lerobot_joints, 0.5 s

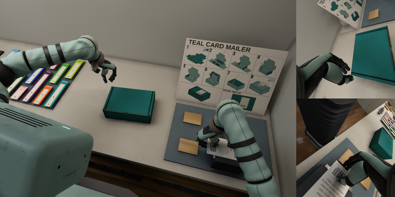R joints 32 59 -9 112 130 -135 0, 410 -334 925, 0 -42 -91, 0 91 -42, 25, tips 13 21 104, 18 58 106, 4 58 105. L joints 93 54 -78 83 113 -76 36, 581 144 989, -21 15 -97, -79 56 26, 13, tips 12 -26 105, 18 -52 106, 4 -52 105. Torso joints 238. Base. Camera 52 -203 1617, 59 18 -79, 26 -96 -2
{"right_j1.pos": 31.6, "right_j2.pos": 58.8, "right_j3.pos": -9.4, "right_j4.pos": 111.9, "right_j5.pos": 129.6, "right_j6.pos": -135.4, "right_j7.pos": -0.3, "right_grip.pos": 31, "right_thumb_x.pos": 12.6, "right_thumb_y.pos": 20.6, "right_thumb_z.pos": 104.1, "right_index_x.pos": 17.5, "right_index_y.pos": 58.3, "right_index_z.pos": 105.6, "right_middle_x.pos": 3.7, "right_middle_y.pos": 57.6, "right_middle_z.pos": 105.1, "left_j1.pos": 93.4, "left_j2.pos": 54.0, "left_j3.pos": -78.3, "left_j4.pos": 83.4, "left_j5.pos": 113.2, "left_j6.pos": -76.4, "left_j7.pos": 36.3, "left_grip.pos": 17, "left_thumb_x.pos": 12.4, "left_thumb_y.pos": -26.3, "left_thumb_z.pos": 104.9, "left_index_x.pos": 17.8, "left_index_y.pos": -52.3, "left_index_z.pos": 105.6, "left_middle_x.pos": 3.6, "left_middle_y.pos": -52.3, "left_middle_z.pos": 105.3, "t1.pos": 237.9, "forward.pos": 0.0, "left.pos": 0.0, "turn_left.pos": 0.0}

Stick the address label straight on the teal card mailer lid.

{"right_j1.pos": 30.7, "right_j2.pos": 59.2, "right_j3.pos": -8.2, "right_j4.pos": 111.0, "right_j5.pos": 129.7, "right_j6.pos": -135.6, "right_j7.pos": -2.0, "right_grip.pos": 30, "right_thumb_x.pos": 12.8, "right_thumb_y.pos": 21.3, "right_thumb_z.pos": 104.3, "right_index_x.pos": 17.5, "right_index_y.pos": 58.3, "right_index_z.pos": 105.7, "right_middle_x.pos": 3.7, "right_middle_y.pos": 57.2, "right_middle_z.pos": 104.6, "left_j1.pos": 93.4, "left_j2.pos": 53.9, "left_j3.pos": -78.3, "left_j4.pos": 83.3, "left_j5.pos": 113.2, "left_j6.pos": -76.4, "left_j7.pos": 36.2, "left_grip.pos": 16, "left_thumb_x.pos": 12.2, "left_thumb_y.pos": -26.6, "left_thumb_z.pos": 104.9, "left_index_x.pos": 17.7, "left_index_y.pos": -52.1, "left_index_z.pos": 105.8, "left_middle_x.pos": 3.6, "left_middle_y.pos": -52.6, "left_middle_z.pos": 105.3, "t1.pos": 238.0, "forward.pos": -0.1, "left.pos": 0.0, "turn_left.pos": 0.0}
